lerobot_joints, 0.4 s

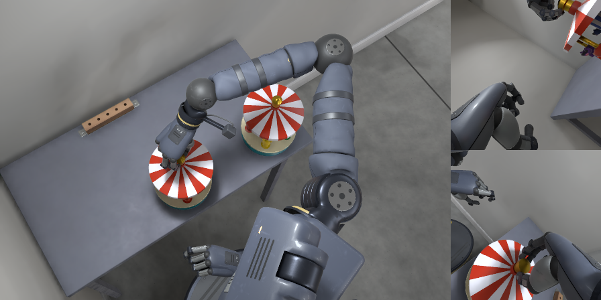R joints 105 56 -106 117 117 -52 -37, 424 -129 1024, 0 -1 -100, 3 100 -1, 21, tips 14 27 124, 24 63 125, 6 63 125, -10 42 57, -21 40 52. L joints -21 -2 -75 112 -115 -105 56, 239 44 930, 51 61 -60, -63 -21 -75, 25, tips 16 -19 107, 17 -75 107, 6 -43 74, -10 -40 66, -21 -39 59. Torso joints 709. Base. Camera 104 154 2216, 19 -30 -94, -77 -63 4
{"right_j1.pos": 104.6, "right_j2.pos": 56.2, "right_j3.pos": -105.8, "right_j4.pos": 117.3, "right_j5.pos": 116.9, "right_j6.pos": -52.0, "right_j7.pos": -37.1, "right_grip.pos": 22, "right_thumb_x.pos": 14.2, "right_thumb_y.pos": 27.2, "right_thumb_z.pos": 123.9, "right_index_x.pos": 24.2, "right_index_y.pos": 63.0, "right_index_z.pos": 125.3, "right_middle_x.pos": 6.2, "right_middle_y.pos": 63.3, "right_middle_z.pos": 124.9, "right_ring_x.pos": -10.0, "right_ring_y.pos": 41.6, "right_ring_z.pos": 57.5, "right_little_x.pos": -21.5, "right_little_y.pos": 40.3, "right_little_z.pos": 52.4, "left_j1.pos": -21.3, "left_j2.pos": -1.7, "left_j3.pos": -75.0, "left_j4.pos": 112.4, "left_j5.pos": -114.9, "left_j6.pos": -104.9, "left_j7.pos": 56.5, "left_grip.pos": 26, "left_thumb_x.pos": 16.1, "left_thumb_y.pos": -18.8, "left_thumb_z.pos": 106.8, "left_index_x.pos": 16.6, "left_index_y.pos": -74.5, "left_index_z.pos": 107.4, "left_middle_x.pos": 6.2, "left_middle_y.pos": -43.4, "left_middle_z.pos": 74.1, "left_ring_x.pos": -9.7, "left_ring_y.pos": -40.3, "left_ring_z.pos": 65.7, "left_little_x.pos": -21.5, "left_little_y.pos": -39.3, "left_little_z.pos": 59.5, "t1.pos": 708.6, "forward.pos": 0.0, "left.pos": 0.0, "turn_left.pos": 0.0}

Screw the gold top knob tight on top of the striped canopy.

{"right_j1.pos": 115.2, "right_j2.pos": 58.0, "right_j3.pos": -117.5, "right_j4.pos": 130.3, "right_j5.pos": 83.0, "right_j6.pos": -42.2, "right_j7.pos": 21.9, "right_grip.pos": 6, "right_thumb_x.pos": 18.2, "right_thumb_y.pos": 50.2, "right_thumb_z.pos": 116.9, "right_index_x.pos": 22.6, "right_index_y.pos": 53.0, "right_index_z.pos": 122.3, "right_middle_x.pos": 5.7, "right_middle_y.pos": 52.4, "right_middle_z.pos": 120.8, "right_ring_x.pos": -10.0, "right_ring_y.pos": 42.6, "right_ring_z.pos": 55.4, "right_little_x.pos": -21.1, "right_little_y.pos": 40.4, "right_little_z.pos": 52.2, "left_j1.pos": -21.2, "left_j2.pos": -1.8, "left_j3.pos": -75.0, "left_j4.pos": 112.5, "left_j5.pos": -114.8, "left_j6.pos": -104.8, "left_j7.pos": 56.3, "left_grip.pos": 26, "left_thumb_x.pos": 16.1, "left_thumb_y.pos": -19.6, "left_thumb_z.pos": 106.8, "left_index_x.pos": 16.6, "left_index_y.pos": -74.4, "left_index_z.pos": 107.3, "left_middle_x.pos": 6.2, "left_middle_y.pos": -43.6, "left_middle_z.pos": 73.6, "left_ring_x.pos": -9.7, "left_ring_y.pos": -40.5, "left_ring_z.pos": 65.7, "left_little_x.pos": -21.3, "left_little_y.pos": -39.3, "left_little_z.pos": 59.5, "t1.pos": 708.3, "forward.pos": 0.1, "left.pos": 0.0, "turn_left.pos": 0.0}
